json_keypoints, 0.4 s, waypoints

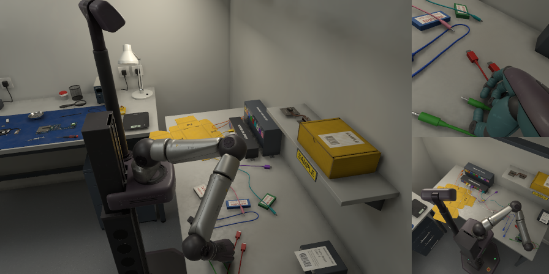R 282 -299 852, -6 32 -94, 98 18 0, 9, tips 17 30 106, 18 64 108, 7 43 74, -10 40 66, -21 39 59. Base. Camera 142 -1013 1819, 13 84 -53, 98 -17 -4
{"arm": {"points": [289.0, -338.3, 965.6, 267.2, -302.0, 852.4, 295.9, -296.7, 852.4], "thumb": [17.5, 29.5, 106.1], "index": [17.8, 64.2, 107.8], "middle": [6.7, 43.2, 73.8], "ring": [-9.8, 40.0, 65.9], "little": [-21.4, 38.7, 59.3]}, "base": [0.0, 0.0, 0.000]}

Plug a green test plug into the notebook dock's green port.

{"arm": {"points": [289.3, -337.2, 956.8, 267.3, -301.1, 843.5, 296.1, -295.7, 843.4], "thumb": [17.4, 29.4, 106.1], "index": [18.2, 63.5, 107.1], "middle": [6.7, 43.5, 73.0], "ring": [-9.8, 40.0, 66.0], "little": [-21.2, 38.6, 59.2]}}
